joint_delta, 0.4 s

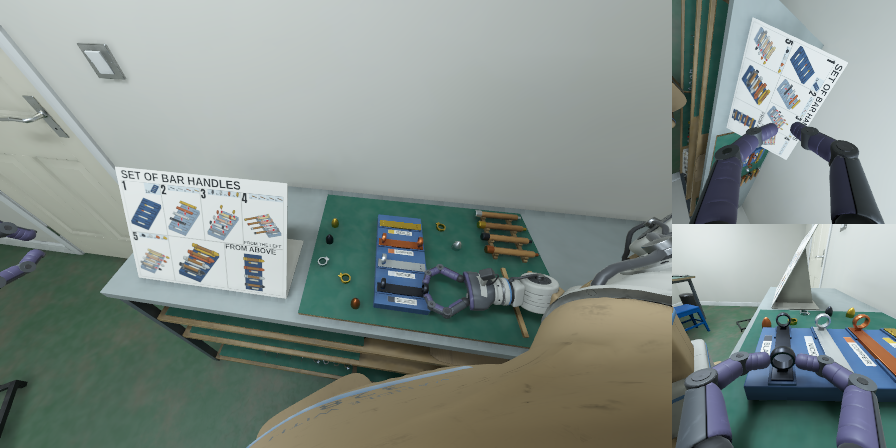R joints 18 73 -107 84 61 44 153, 241 -342 864, 55 80 -21, 82 -57 -2, 25, tips 0 -22 130, 0 19 131. L joints 121 71 -108 119 -46 7 -46, 462 271 1130, 55 -51 -67, 77 0 64, 14, tips 0 16 146, 0 -15 147. Torso joints 545. Base. Head -26 49. Camera 87 -35 1411, 59 -29 -75, -44 -90 0

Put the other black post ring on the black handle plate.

R501502499503498499498506t500497500i500504500 L500500500500500500500499t500500500i500500500 B500500500
